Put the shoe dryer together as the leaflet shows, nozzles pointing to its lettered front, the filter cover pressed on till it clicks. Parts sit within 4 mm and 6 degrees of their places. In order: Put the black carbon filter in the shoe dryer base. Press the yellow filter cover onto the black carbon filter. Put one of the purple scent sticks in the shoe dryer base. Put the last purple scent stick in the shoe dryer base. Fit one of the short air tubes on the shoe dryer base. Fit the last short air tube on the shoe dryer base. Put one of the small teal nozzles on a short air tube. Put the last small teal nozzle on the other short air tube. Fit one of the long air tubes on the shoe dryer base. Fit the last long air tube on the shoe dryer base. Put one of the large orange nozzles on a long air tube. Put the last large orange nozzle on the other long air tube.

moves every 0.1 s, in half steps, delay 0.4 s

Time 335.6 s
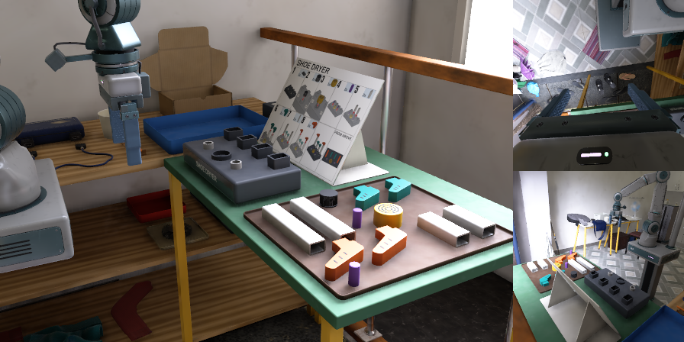C522 R445576456500600500459500591110e374474483

hold
B504500499
B515500496
B529500491
B543499486
B553499483
B559499482
B560499483
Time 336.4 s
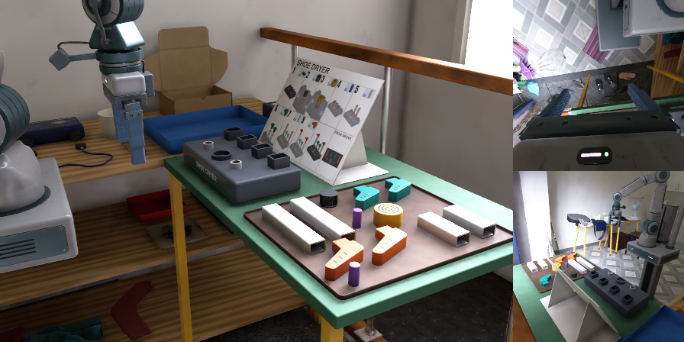C522 R448576457500600500460500591110e376474484

B558499483
B552499485
B542499488
B530500491
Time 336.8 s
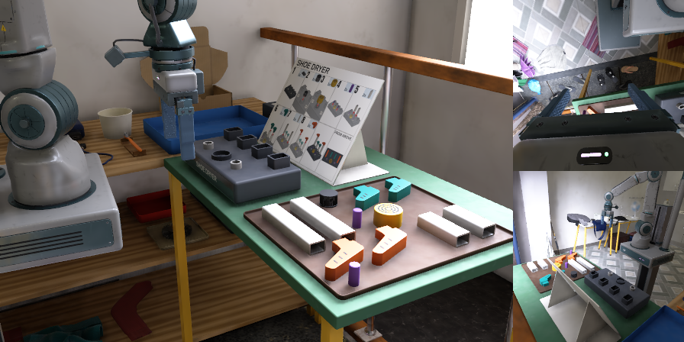C522 R468576461500600500464500593110e396474491

B515500496
hold
hold
R506506511500498500460 B500500500
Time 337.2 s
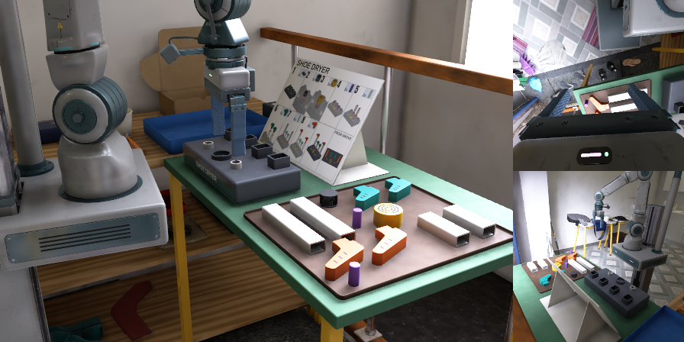C522 R487576465499600500468500595110e417474498

R521514528499494502460
R534524544499486502464
R539532557497476501500
R546544571497468503500
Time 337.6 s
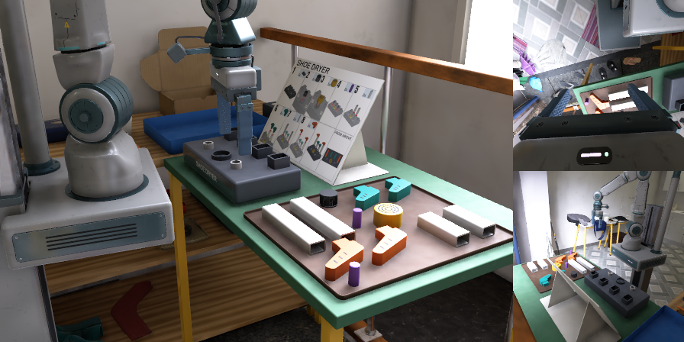C522 R488576465500600500469500595109e420474500

R552552582496466505500
R554556588498466504500
R554558590499466502500
R554562590499468502500
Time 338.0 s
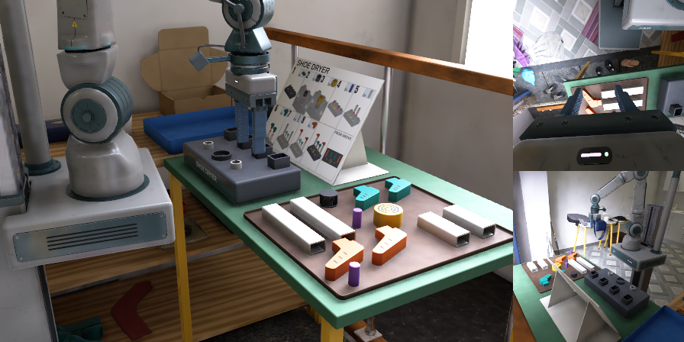C522 R496582475498600498456501590060e427474500

R554562590502472501500
R551562591502474501500
R549560590503474499500
R553560591503474497500
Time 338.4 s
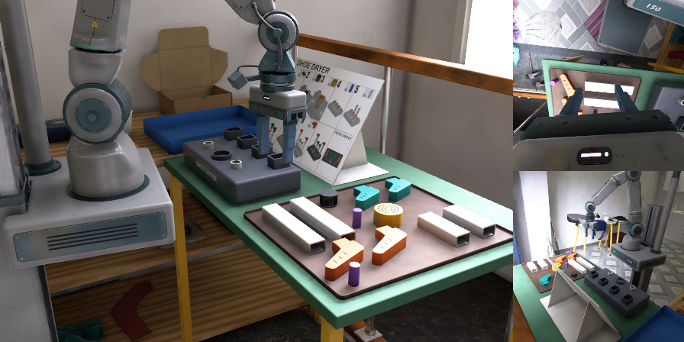C522 R507594494496600496435501576060e443476503

R553560591505474498500
R554558590505474498500
R555556590503474497500
R554554588503476497500
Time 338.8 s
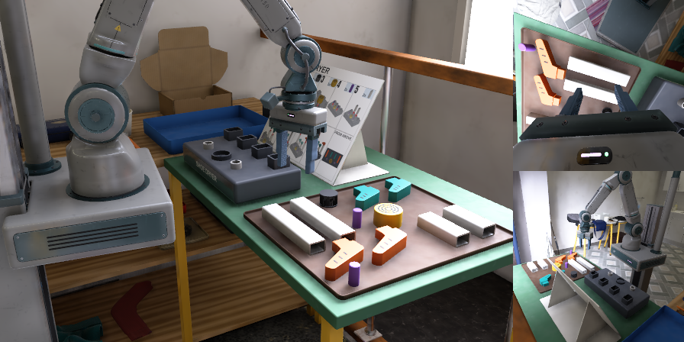C522 R518608514496600496421499561060e461482510

R552550583503480497500
R543542568503486497500
R533534551503490497500
R522524531
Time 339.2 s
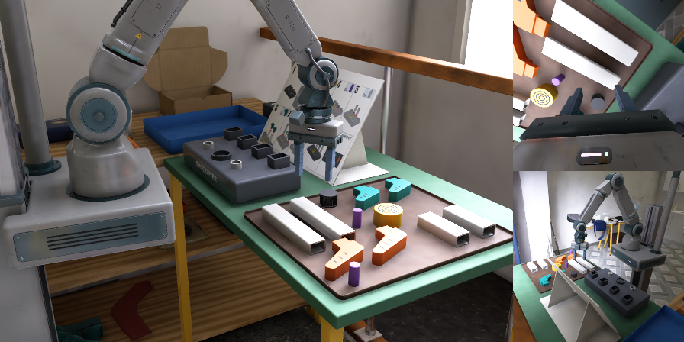C522 R530620533498600498411499545060e476492518

R511518515
R504510506501500498500
R502506501
hold
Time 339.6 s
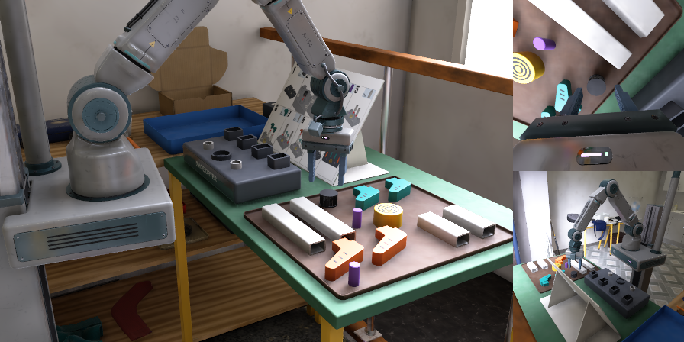C522 R539629546499600500407499536060e486502525

hold
hold
R499508497
R497518497
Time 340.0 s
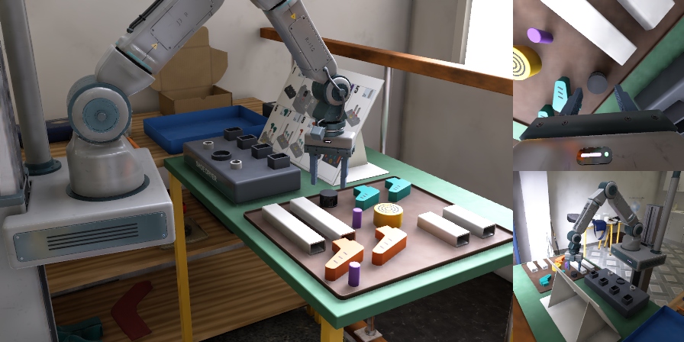C522 R540631548500600500407500536060e488505527

R499528497
R499530497
R501526498
R500518500
R500512500
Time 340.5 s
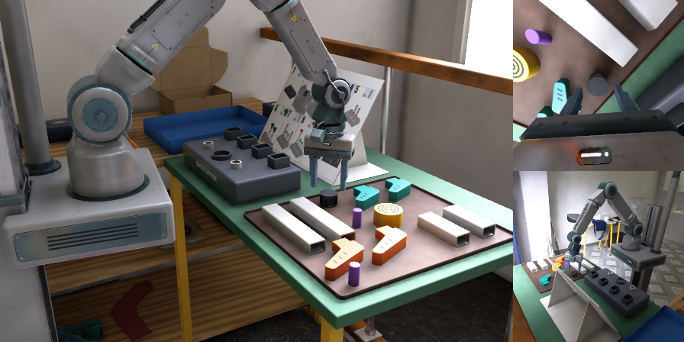C522 R540633547500600500407500536060e489506527

R500506500500500500476
hold
hold
hold
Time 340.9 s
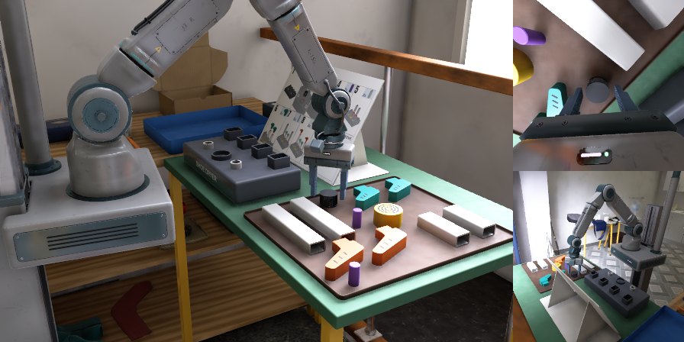C522 R540638547500600500407500536060e492509528

R500496500
R500484500500500500493
R497466501
R490446502
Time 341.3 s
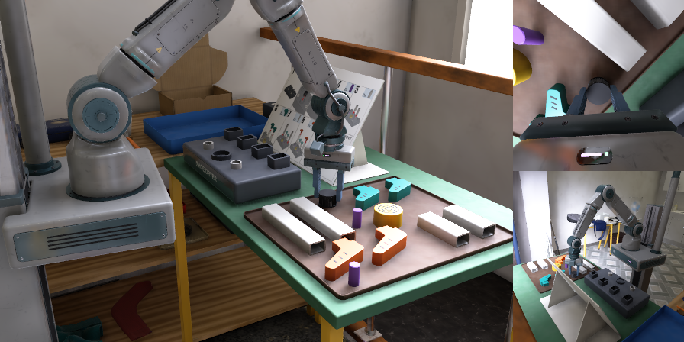C522 R540639547500600500407500536043e492509528

R480432507
R458424517502500496500
R435424531502502494500
R417434543
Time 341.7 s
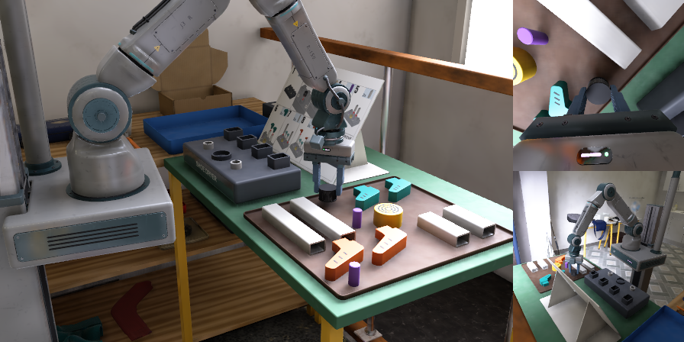C522 R539634547500600500407500536043e490507527

R410448555503500497500
R407464563503500497500
R402476568505500498500
R403488572
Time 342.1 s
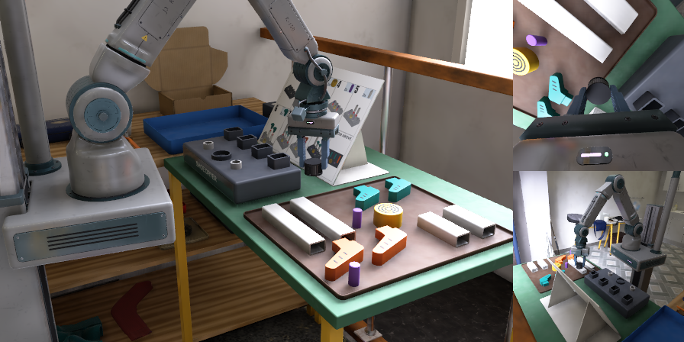C522 R529619552503600501407502537043e478495526

R402496574504500502500
R402504574504500502500
R404510575504500502500
R408512570506498502500
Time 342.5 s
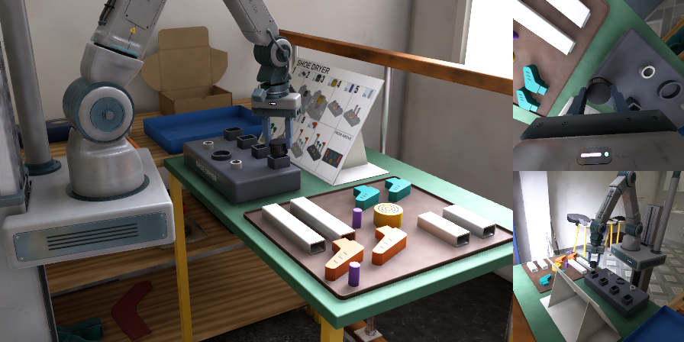C522 R508612566505600504407504537043e462486528

R413514563
R427516550
R443516539501500503500
R465516522
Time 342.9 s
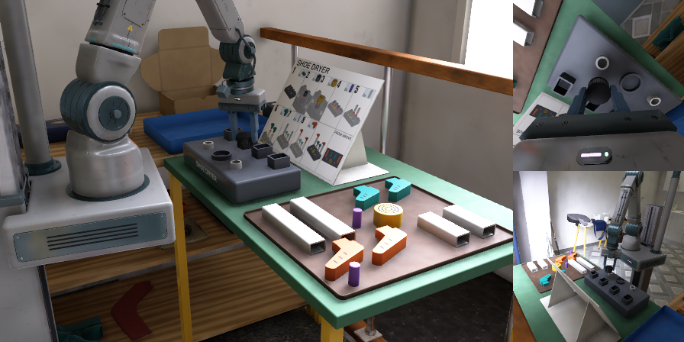C522 R488613582505600506407502537043e453485535

R485514511
R494510504
R499506502
hold
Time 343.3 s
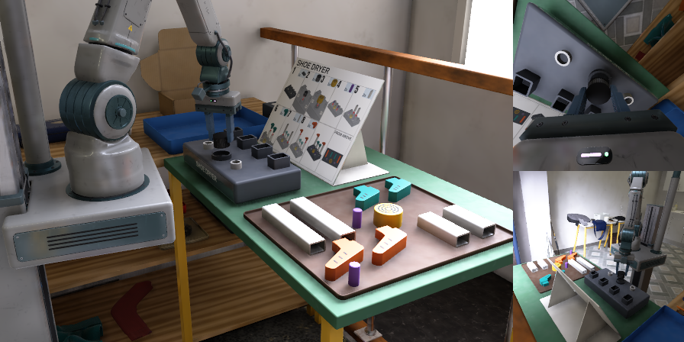C522 R473616592503600508407500536043e448486541

hold
hold
R501500498
R504500495499500502500
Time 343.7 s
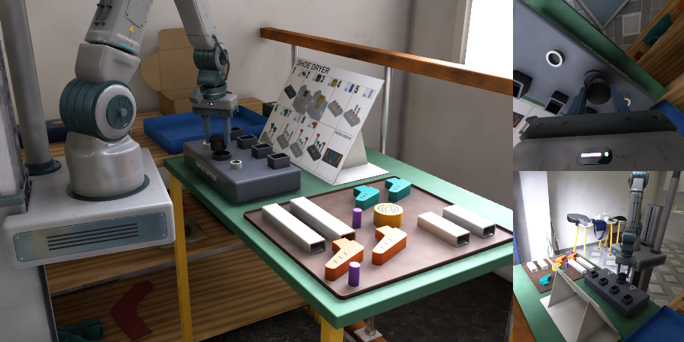C522 R472618593503600508407500536043e448487544

R507500494497500503500
R507502494497500503500
R505506498497500503500
R503508497
R501510498
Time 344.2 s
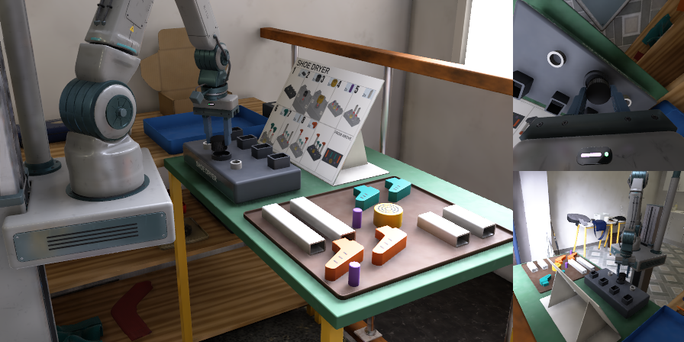C522 R472618592502600507407499536043e448487544

R500510500
R500508500
R501504498
R499502497498500499500
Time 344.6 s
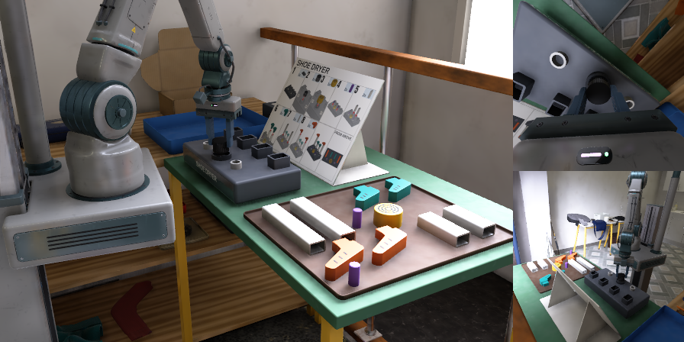C522 R473619591501600505407499536043e450488544

R499502497496500500500
R498502499495500502500
R500504500494500504500
R500504500492500503500
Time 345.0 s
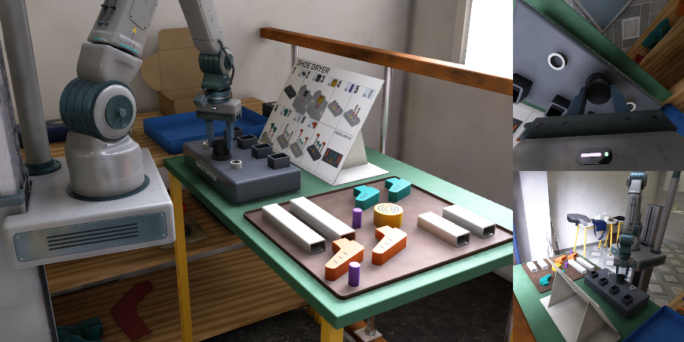C522 R473621591501600505407499536043e451489545

R502506501493500501500
R501510503495500502500
R501512503
R500500500501500498500
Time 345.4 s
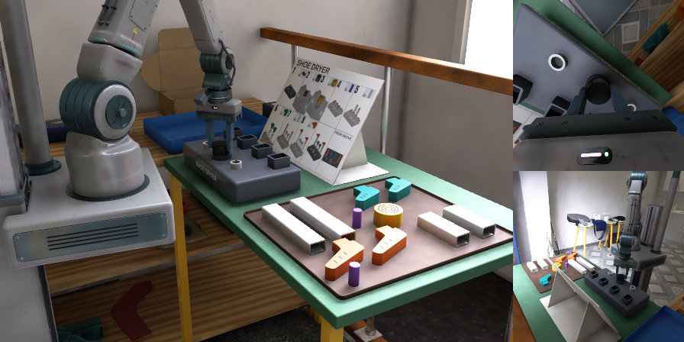C522 R473621591499600501407499536043e451490547

hold
hold
hold
hold
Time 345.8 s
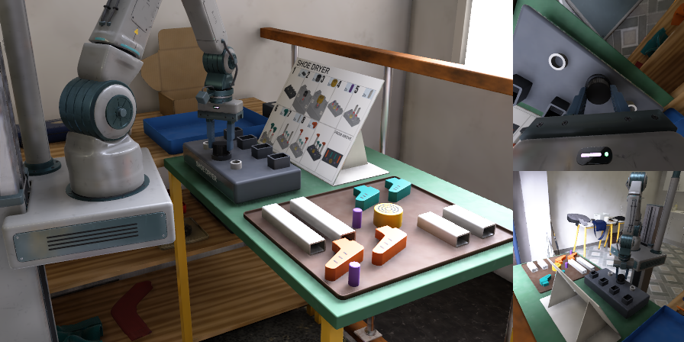C522 R473622591497600497407498536043e452491549

hold
R500492500499500502500
R502486501
R502482501507500499500
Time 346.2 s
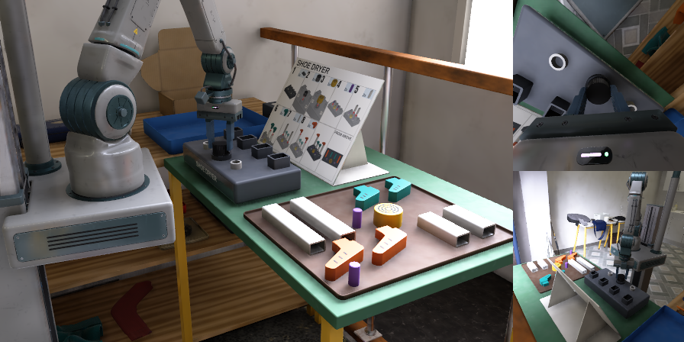C522 R473622591499600498407500536043e451491548

R502482501515500495500
R500488500512500496500
R500494500
hold
hold
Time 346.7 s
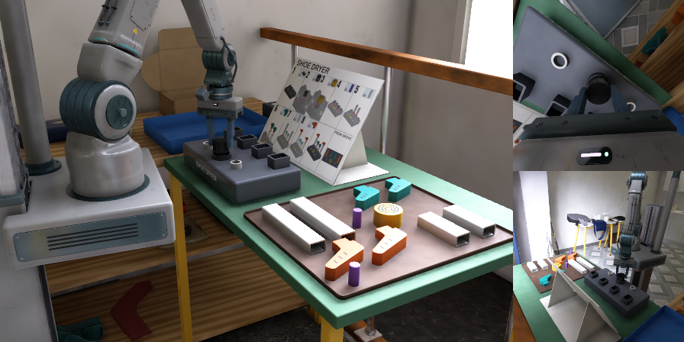C522 R474619592498600499407499536043e451489546

hold
R500502500503500499500
R500506500505500498500
R501510498506500496500
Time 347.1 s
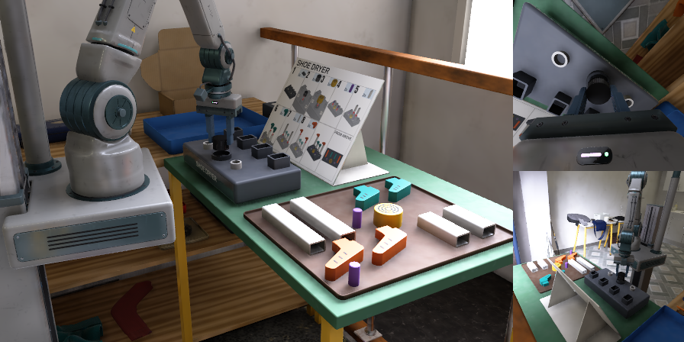C522 R474618592500600505407498536043e450487543

R500510500
R500510500
R502510501
R501508498
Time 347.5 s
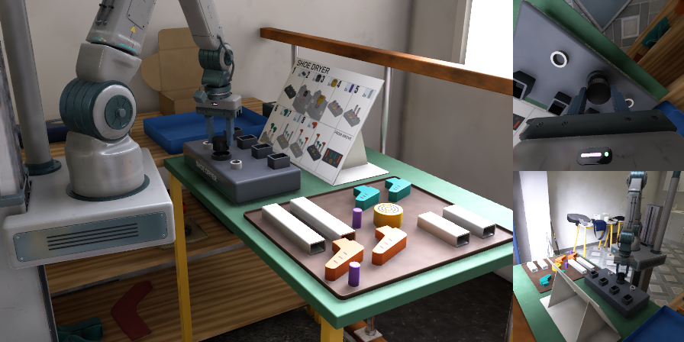C522 R474618592501600507407498536043e450487543

hold
R499502497497500501500
R499504497495500502500
R500504500495500502500
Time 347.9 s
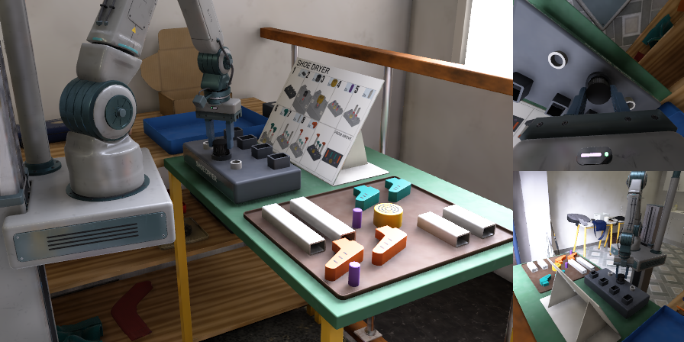C522 R474621592502600508407499536043e451488544

R500502500495500502500
R500504500493500501500
R500506500492500503500
R500508500
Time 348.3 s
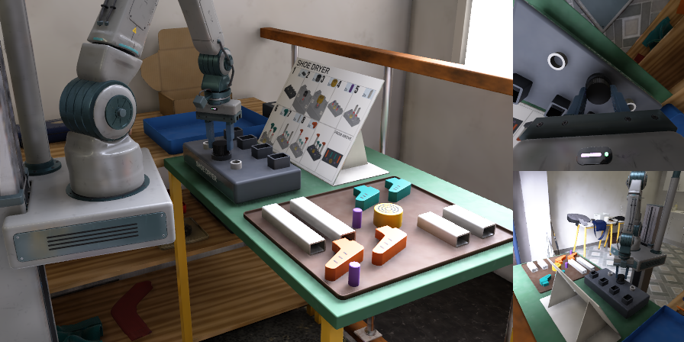C522 R474621591501600506407499536043e451489545

R501510498497502501500
R500508500
R500508500
hold
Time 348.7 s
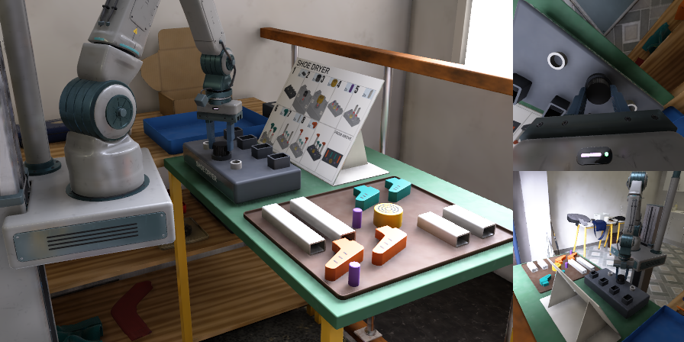C522 R474622592499600501407499536043e452490548

hold
R500500500500498500517
hold
hold
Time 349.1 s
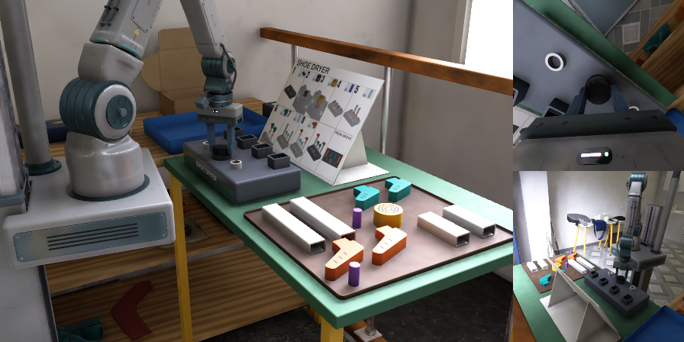C522 R474624592499600500407499537043e452492549

hold
hold
R500488500500502500500
R500472500
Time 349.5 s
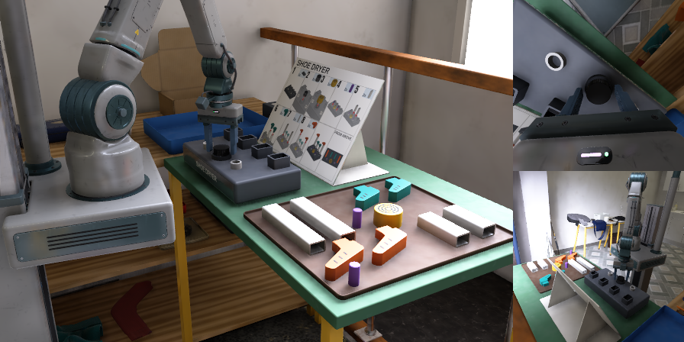C522 R474624592499600500407499536060e452492549

R503460497
R509456493
R526458480497506501500
R545464465497514501500
R567474448496524500500
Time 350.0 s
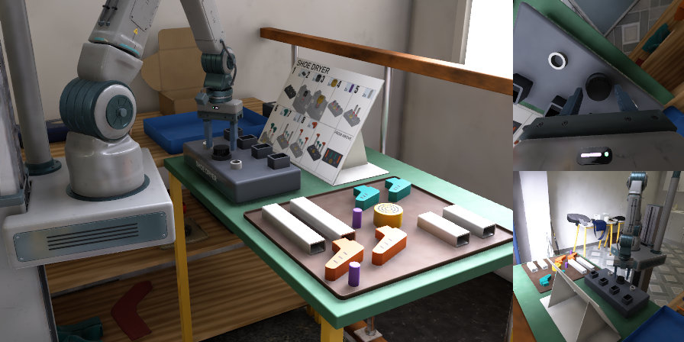C522 R474620592499600500407499537060e451490548

R583484435496534500500
R595494429494538498500
R599504429494536498518
R599512429496532498500
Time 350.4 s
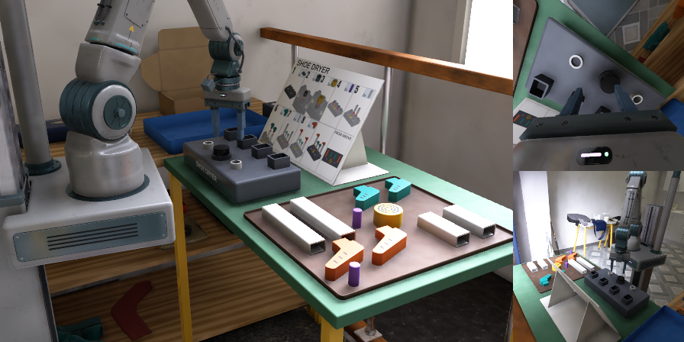C522 R481612586499600499410499543060e450486541

R599518429496532498500
R598520431496532498500
R598522432499530497500
R598524432499528497500
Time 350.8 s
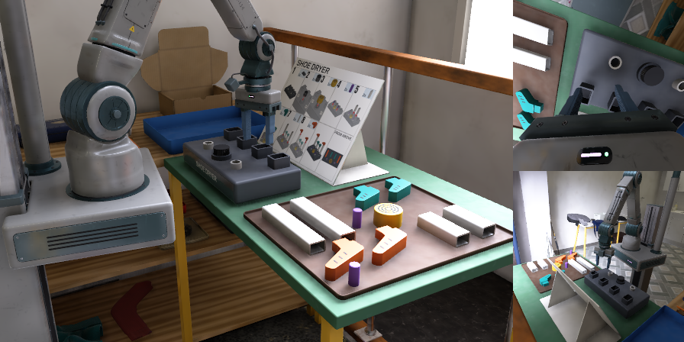C522 R501611571499600496424502565076e456487536

R597526430499528497500
R596526432502528496500
R596526432503528497500
R597524430503528497500
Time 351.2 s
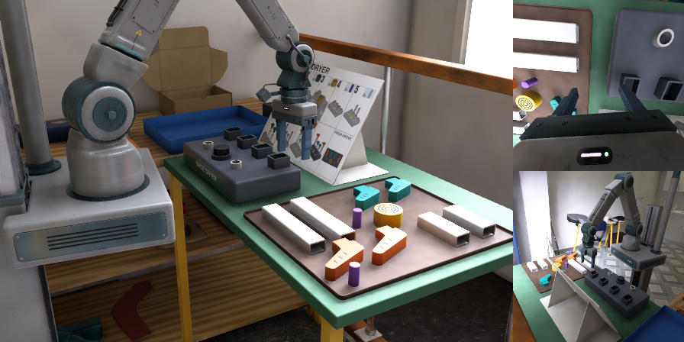C522 R522616556498600495441504581078e468492535

R595524429503528497500
R592520430503528497500
R587518432503528497500
R575516440503522497500
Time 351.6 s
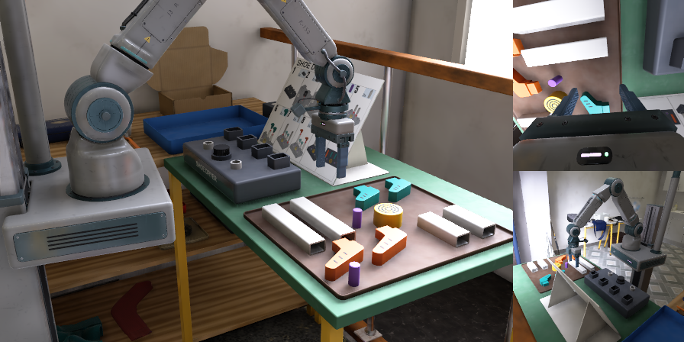C522 R543622542499600496460503591078e481500531

R559514451503514499500
R539512469503508499500
R522510483
R508508492
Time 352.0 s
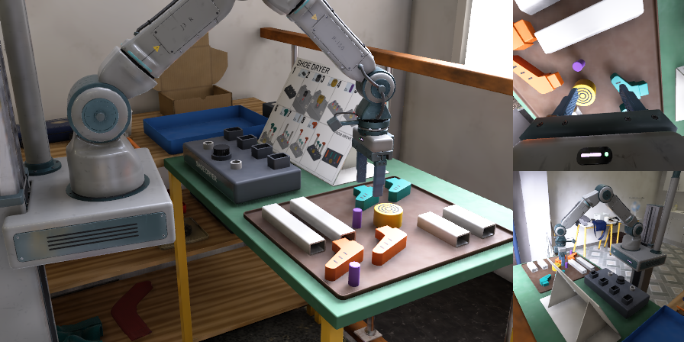C522 R562626527500600498479501598078e494510524

R503506497
hold
hold
hold
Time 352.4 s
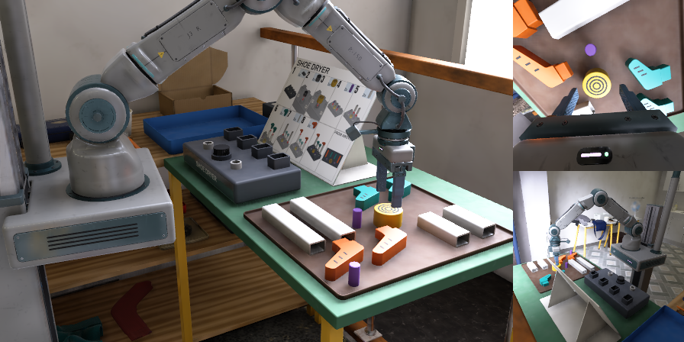C522 R569628521500600500484500599078e500516520

R499512497
R500526496
R502538496
R501540498
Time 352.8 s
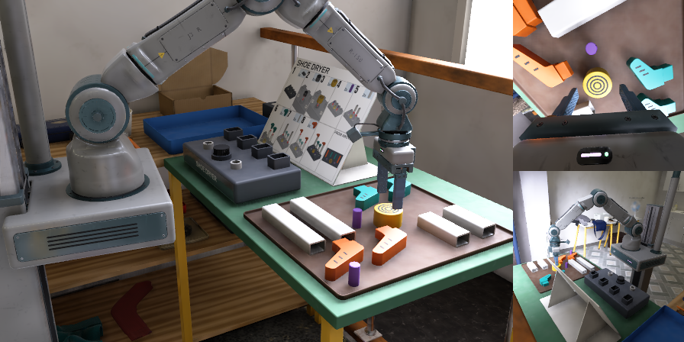C522 R570629521500600500484500599078e500517519

R500534500
R500526500
R500516500
R499508502500500500470
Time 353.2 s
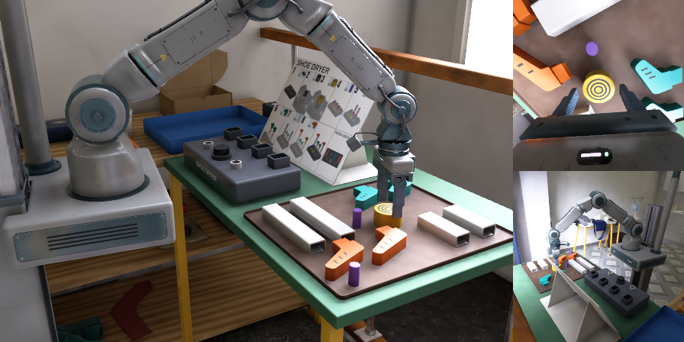C522 R570635520500600500484500599078e502520519

R499502502
hold
hold
R500498500
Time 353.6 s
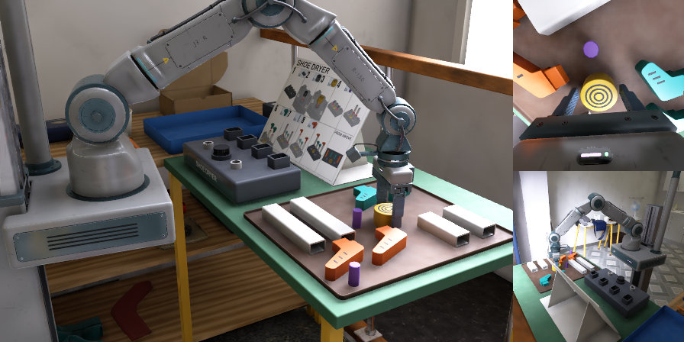C522 R570640520500600500484500599077e504523519

R500484500
R498466499
R494450504
R484440513
R464436528e457444519
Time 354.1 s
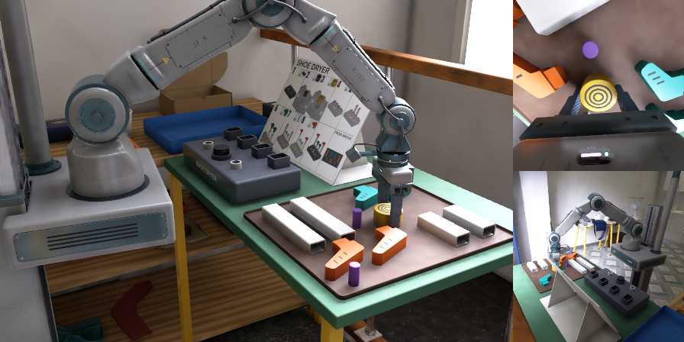C522 R570640520500600500484500599061e504523520

R443434543501500498500e444434526
R426442558501496498500
R416452567501490498500
R410464571501484498500
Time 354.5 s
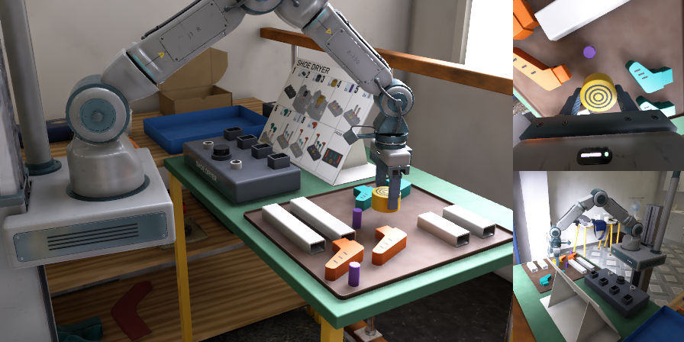C522 R567629522500600500484500599061e500516520

R407472572502480496500
R405480571502478496500
R405484571502480496500
R403488570502480496500
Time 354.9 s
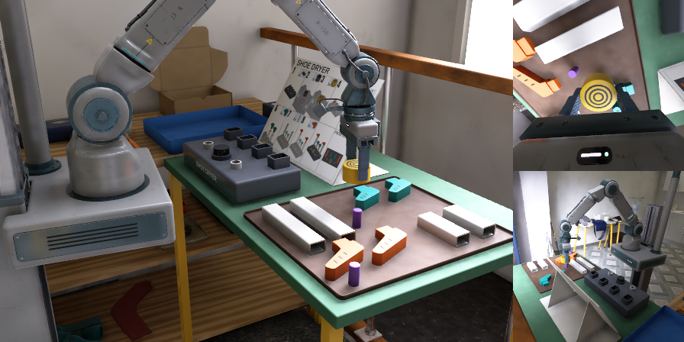C522 R551617535502600501479500598061e486502525

R403492572501480498500
R403494572501480498500
R403496572501478498500
R402498569501478498500
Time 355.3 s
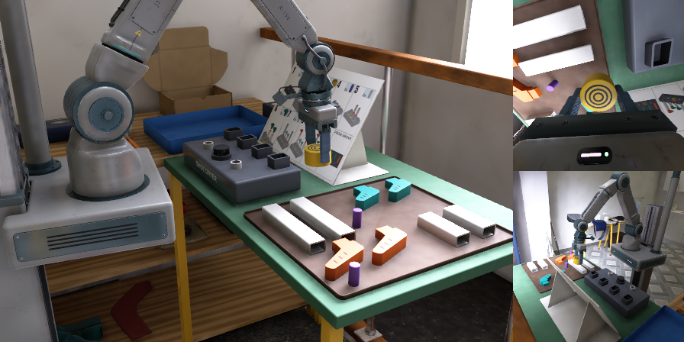C522 R531613550506600502465500594061e471492529

R402500569501478498500
R401500571503478499500
R402500569503476499500
R405500567503474497500
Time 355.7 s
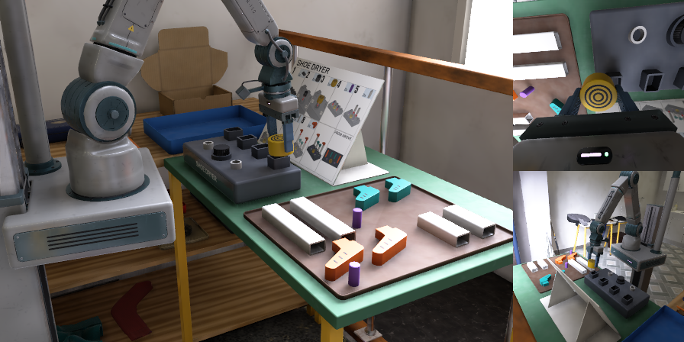C522 R510612565507600504450500587061e459487533

R413500563503472497500
R426502552503478499500
R445506538502484501500
R467508523502490501500
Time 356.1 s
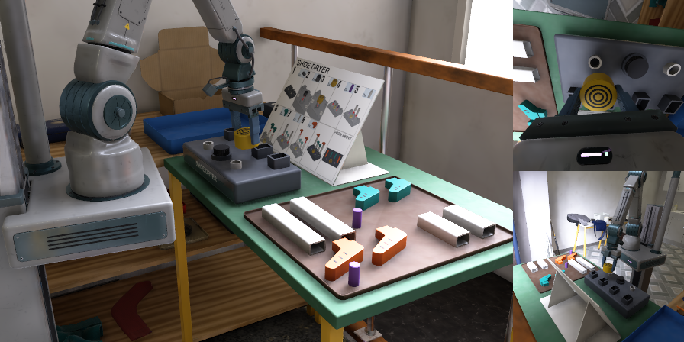C522 R489612580508599506436500577061e449484537

R482510512
R492508503
R500506500
hold
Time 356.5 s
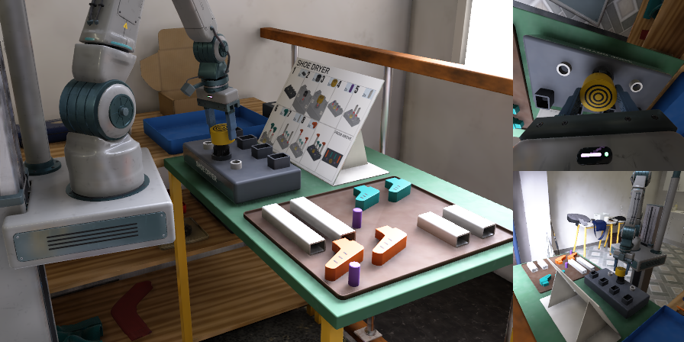C522 R474613591508599509425500566061e443484540

hold
hold
hold
R500504500
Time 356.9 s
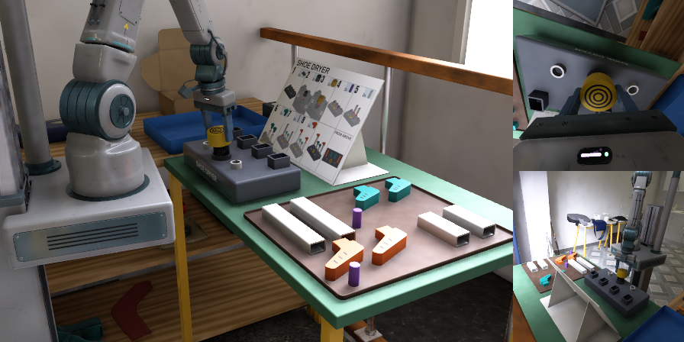C522 R473615591508599509425500566061e443485542

R500508500
R500512500
R501512498
R501512498
R500510500
R500510500499500497500
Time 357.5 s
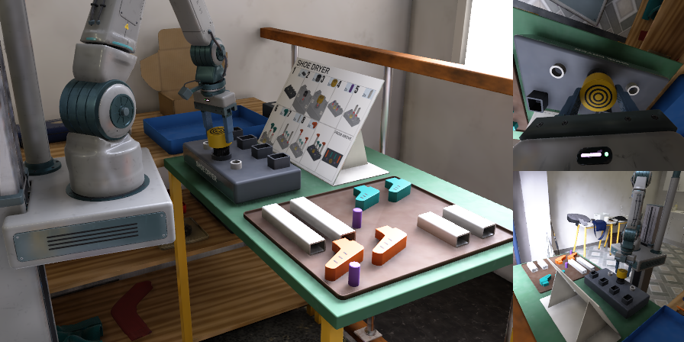C522 R473615592508599509425500566061e443485543

R500512500
R500512500
R503510499
R501508498
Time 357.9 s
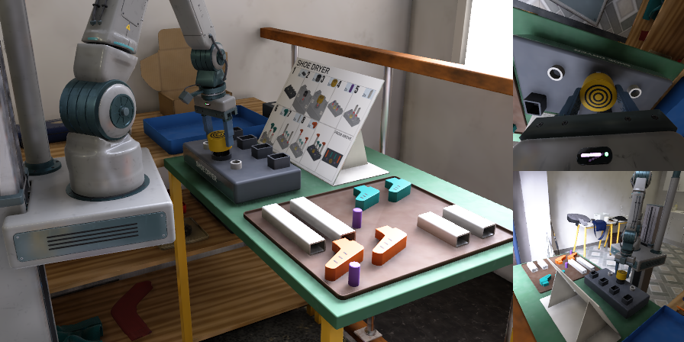C522 R473618591508599509425500566061e444486544

R500508500
hold
R502502501
R502502501
